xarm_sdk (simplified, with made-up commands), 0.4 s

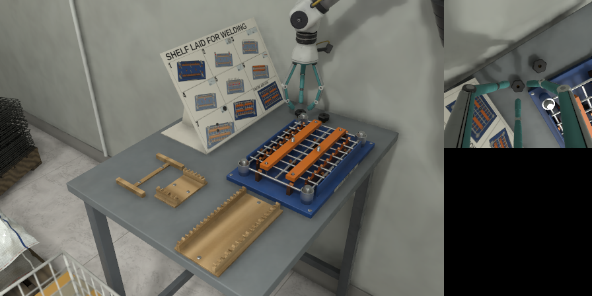R -4 -786 47, 0 1 -100, 41 91 1, 45, tips 0 -29 200, 25 14 199, -25 14 199. Base. Camera 522 266 640, -20 -81 -55, -96 26 -3
arm.set_servo_cartesian([-4.1, -786.5, 46.6, 179.6, -0.2, 155.8])
arm.set_gripper_position(218)
arm.move_thumb(0.0, -28.8, 199.5)
arm.move_index(25.2, 14.3, 199.5)
arm.move_middle(-24.9, 14.3, 199.5)
base.move(0.0, 0.0, 0.0)

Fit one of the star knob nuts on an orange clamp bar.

arm.set_servo_cartesian([-4.6, -785.7, 41.3, 179.8, 0.3, 158.0])
arm.set_gripper_position(220)
arm.move_thumb(0.0, -29.0, 199.6)
arm.move_index(25.1, 15.0, 199.3)
arm.move_middle(-25.3, 14.9, 199.1)
base.move(0.1, 0.1, 0.0)
